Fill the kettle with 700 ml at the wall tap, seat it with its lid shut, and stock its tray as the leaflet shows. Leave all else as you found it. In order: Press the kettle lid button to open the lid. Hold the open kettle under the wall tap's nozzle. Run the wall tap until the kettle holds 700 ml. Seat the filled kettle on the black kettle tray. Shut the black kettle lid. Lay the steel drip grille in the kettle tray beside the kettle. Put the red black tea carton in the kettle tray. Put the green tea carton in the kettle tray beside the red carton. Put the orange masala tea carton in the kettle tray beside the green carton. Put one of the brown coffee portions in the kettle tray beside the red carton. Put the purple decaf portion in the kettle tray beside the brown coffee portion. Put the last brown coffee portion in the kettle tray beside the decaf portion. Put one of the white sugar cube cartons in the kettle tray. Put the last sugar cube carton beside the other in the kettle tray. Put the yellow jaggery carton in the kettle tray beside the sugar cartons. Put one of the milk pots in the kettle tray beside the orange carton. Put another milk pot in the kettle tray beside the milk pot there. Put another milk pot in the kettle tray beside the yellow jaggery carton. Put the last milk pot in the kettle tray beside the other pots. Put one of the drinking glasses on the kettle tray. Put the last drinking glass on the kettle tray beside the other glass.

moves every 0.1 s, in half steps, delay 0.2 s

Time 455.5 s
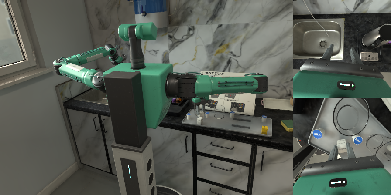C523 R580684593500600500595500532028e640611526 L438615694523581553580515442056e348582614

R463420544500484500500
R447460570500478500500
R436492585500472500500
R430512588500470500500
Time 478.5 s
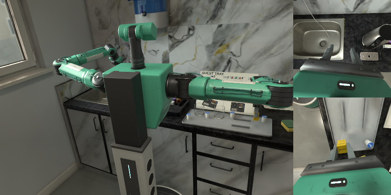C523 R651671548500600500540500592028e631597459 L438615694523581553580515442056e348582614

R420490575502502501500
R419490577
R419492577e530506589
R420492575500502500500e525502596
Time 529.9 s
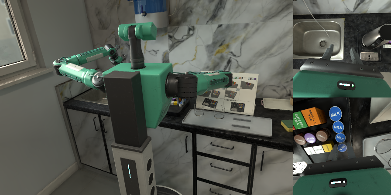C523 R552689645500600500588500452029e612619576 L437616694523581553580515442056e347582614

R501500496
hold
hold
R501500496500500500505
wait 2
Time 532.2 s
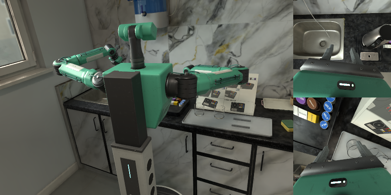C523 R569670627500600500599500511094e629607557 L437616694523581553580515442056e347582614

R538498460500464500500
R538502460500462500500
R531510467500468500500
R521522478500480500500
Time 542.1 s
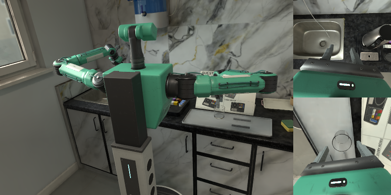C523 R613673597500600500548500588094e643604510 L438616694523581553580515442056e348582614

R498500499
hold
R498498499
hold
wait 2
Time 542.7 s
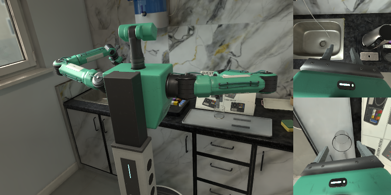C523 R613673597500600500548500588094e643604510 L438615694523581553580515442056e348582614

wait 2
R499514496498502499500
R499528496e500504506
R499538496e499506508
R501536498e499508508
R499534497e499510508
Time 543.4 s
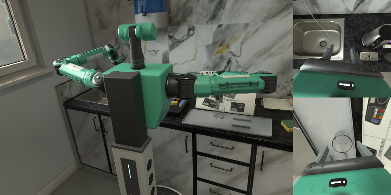C523 R613676597500600500548500587094e643605511 L438615694523581553580515442056e348582614

R499526497
R500514500
R500504500
hold
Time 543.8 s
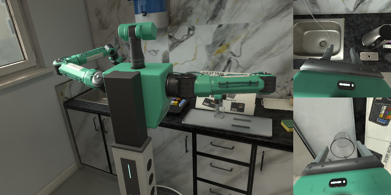C523 R613683597500600499548500587094e643606512 L438615694523581553580515442056e347582614

R499498497500500500474
hold
hold
hold
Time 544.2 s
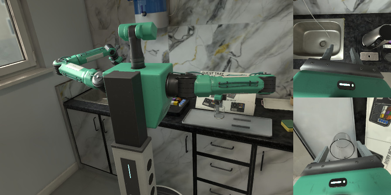C523 R613684597500600499548500587084e643606512 L438615694523581553580515442056e347582614

hold
R501498498500500500493
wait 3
R499480497
R491460501
R461454514
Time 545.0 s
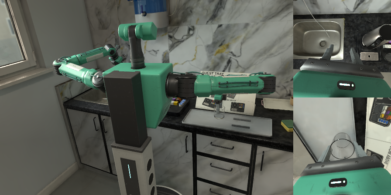C523 R613684597500600499548501587073e643606512 L438615694523581553580515442056e347582614

R427458527
R406470537
R401480539e487502584
R399488538502500501500e484498588
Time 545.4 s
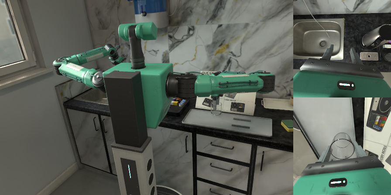C523 R605677600500600499549500587073e642605516 L438615694523581553580515442056e347582614

R402486537
R400486536
R399484538
R399488538
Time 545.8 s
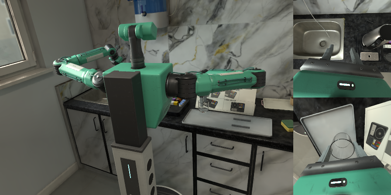C523 R585674608500600500549500587073e639605534 L438616694523581553580515442056e347582614

R402486537
R402486537e450502593
R400486536e447500589
R402490537e441498587
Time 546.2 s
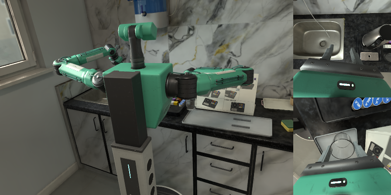C523 R564671616501600500549500587073e631607553 L437616694523581553580515442056e347582614

R409494533
R436510524
R466524511
R491520501
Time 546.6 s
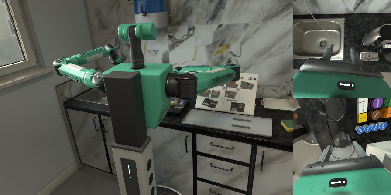C523 R544670624501600500548500587073e619607571 L437616695523581553580515442056e347582614

hold
hold
hold
hold
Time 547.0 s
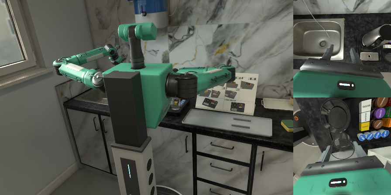C523 R539673626500600500548500587073e616610575 L438615694523581553580515442056e348582614

hold
R503498497
hold
hold
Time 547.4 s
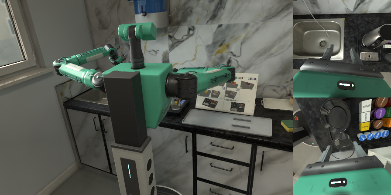C523 R539673626500600500548500587073e616610575 L437616694523581553580515442056e347582614

R501496496
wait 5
R498504499
R495512502
R493514502
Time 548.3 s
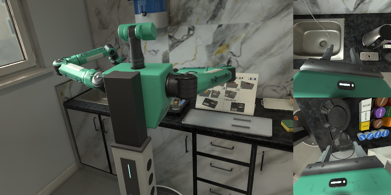C523 R540673626500600500548500587073e616610574 L437616694523581553580515442056e347582614

R494512500
R496510499
R501510498
hold
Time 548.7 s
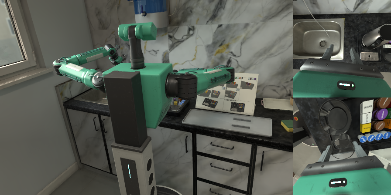C523 R538676627500600500548500587073e615611575 L437616695523581553580515442056e347582614

hold
hold
hold
hold
R501482496502500501510
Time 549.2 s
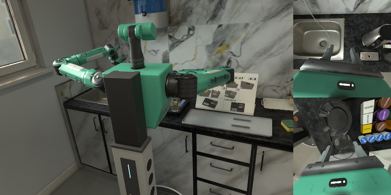C523 R538677627500600500548500587073e615612575 L437616694523581553580515442056e347582614

R501458496502500501508
R499424496
R495404490500500500519e500446506
R486396480
R477398469
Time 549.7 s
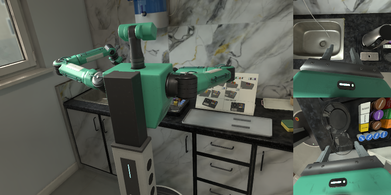C523 R538669627500600500548500587081e616608575 L438616694523581553580515442056e348582614

R472402460
R470408459
R474426465
R482448474
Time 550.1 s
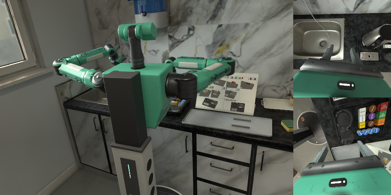C523 R534648622500600500549500587100e615597576 L437616694523581553580515442056e347582614

R493472485
hold
hold
R501498498
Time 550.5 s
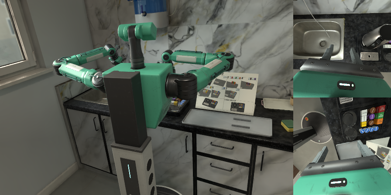C523 R530637616500600500548500587100e614591578 L437616694523581553580515442056e348582614

hold
hold
hold
hold
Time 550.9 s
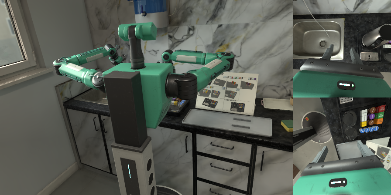C523 R530637616500600500549500587100e614591578 L437616694523581553580515442056e348582614

hold
R499498497
hold
hold
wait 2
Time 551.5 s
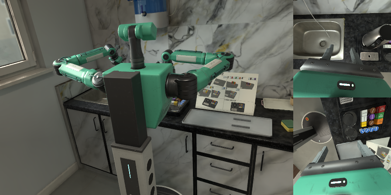C523 R530637617500600500549500587100e613591578 L437616694523581553580515442056e347582614

hold
R503500497
hold
hold
R501498496
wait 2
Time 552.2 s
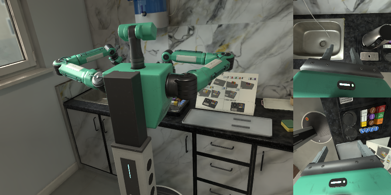C523 R530637617500600500549500587100e614591578 L437616694523581553580515442056e347582614

hold
hold
hold
hold
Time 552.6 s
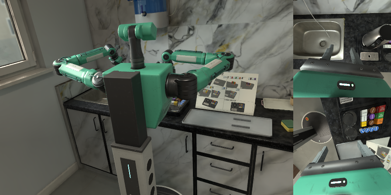C523 R530637616500600500549500587100e614591578 L437616694523581553580515442056e347582614

hold
hold
hold
hold
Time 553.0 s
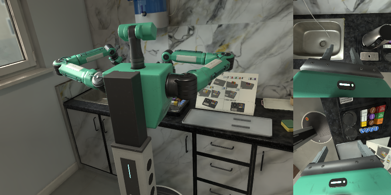C523 R530637616500600500549500587100e614591578 L437616694523581553580515442056e347582614

done
